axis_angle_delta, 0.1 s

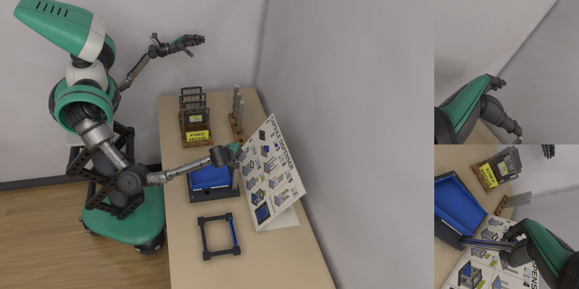R 572 -369 215, 52 -5 -85, 7 100 -1, 15, tips 15 30 124, 24 60 126, 6 61 125, -10 43 55, -22 42 51. L 499 252 374, 80 -59 -5, -58 -76 -29, 96, tips 15 12 123, 21 -106 124, 4 -106 125, -13 -107 122, -28 -104 102. Base. Camera 332 -1114 1209, 14 65 -75, 98 -18 3

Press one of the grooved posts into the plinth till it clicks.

right position: 0.0 0.0 -1.5; rotation: -0.48 0.56 -0.68 0.2; gripper: 0.0; thumb: 0.0 1.3 -0.4; index: -0.1 -0.7 -0.2; middle: 0.0 -0.5 -0.2; ring: 0.0 0.0 0.0; little: 0.0 0.0 0.0
left position: 0.0 0.0 0.0
base: 0.0 0.0 0.0
